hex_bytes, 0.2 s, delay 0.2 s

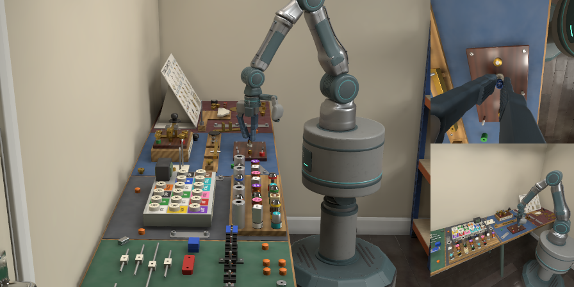R 139 808 2471, -1 100 0, 92 1 -38, 12. Base. Camera 1626, 0 32 95, 100 1 0

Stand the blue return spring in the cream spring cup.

8027F8841800800800E87800800800
